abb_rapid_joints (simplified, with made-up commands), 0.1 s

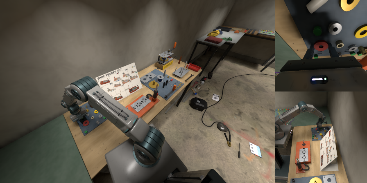R joints -25 60 11 77 -2 63 22, 505 298 23, -36 -8 -93, 20 -98 1, 48. Torso joints 594. Base. Camera -9 108 765, 57 -36 -73, -54 -84 0
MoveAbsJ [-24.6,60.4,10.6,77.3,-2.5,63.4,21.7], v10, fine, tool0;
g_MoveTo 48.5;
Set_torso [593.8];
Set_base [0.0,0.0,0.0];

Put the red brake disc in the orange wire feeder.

MoveAbsJ [-24.4,60.4,10.7,77.1,-2.4,63.7,21.5], v10, fine, tool0;
g_MoveTo 35.0;
Set_base [-0.1,0.0,0.0];
